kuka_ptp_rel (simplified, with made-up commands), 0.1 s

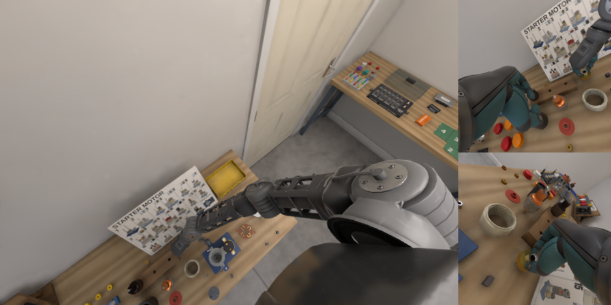R joints 27 -2 -84 44 63 -20 -56, 344 130 50, 16 0 -99, 0 100 0, 9, tips 15 29 125, 16 61 126, 7 44 69, -10 41 61. L joints -17 80 -59 129 -31 -50 105, 221 309 233, 0 0 -100, -100 0 0, 6, tips 18 -32 107, 18 -62 108, 7 -44 74, -10 -40 66. Torso joints 745. Base. Camera 200 -46 1027, 28 -32 -90, -75 -66 0

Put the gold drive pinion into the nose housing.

R: PTP_REL {A1 0.08, A2 2.10, A3 0.47, A4 4.90, A5 -5.12, A6 -2.02, A7 5.46}
R: GRIP(0.0)
R: SET_index({index_x 0.4, index_y -1.4, index_z -1.0})
R: SET_middle({middle_x 0.0, middle_y 0.1, middle_z -1.1})
R: SET_ring({ring_x 0.0, ring_y -0.1, ring_z -1.6})
L: GRIP(5.7)
